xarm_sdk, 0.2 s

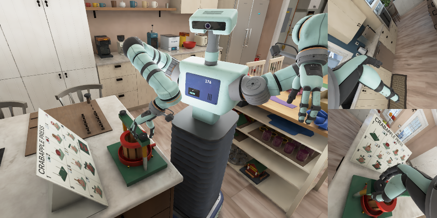R 459 -30 212, 0 0 -100, 64 -77 1, 42, tips 13 12 104, 18 67 106, 3 67 105. L 311 392 422, 0 -1 -100, -91 -42 0, 81, tips 13 10 103, 18 -89 104, 3 -90 105. Base. Camera 836 380 644, -67 -55 -49, -64 77 1
right.set_servo_cartesian([459.5, -29.5, 212.5, 179.7, 0.0, 39.9])
right.set_gripper_position(446)
right.move_thumb(13.0, 12.0, 104.5)
right.move_index(18.2, 66.9, 105.7)
right.move_middle(3.3, 66.9, 105.3)
left.set_servo_cartesian([310.9, 392.2, 422.4, 179.8, -0.3, -65.3])
left.set_gripper_position(850)
left.move_thumb(12.7, 10.3, 103.3)
left.move_index(17.8, -89.0, 104.3)
left.move_middle(3.4, -89.5, 105.2)
base.move(0.0, 0.0, 0.0)

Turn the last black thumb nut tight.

right.set_servo_cartesian([459.3, -30.3, 212.1, 180.2, -0.1, 65.4])
right.set_gripper_position(448)
right.move_thumb(12.5, 11.1, 104.4)
right.move_index(18.2, 66.8, 105.7)
left.set_servo_cartesian([311.1, 391.8, 422.5, 179.8, -0.2, -65.3])
base.move(0.1, 0.1, 0.0)
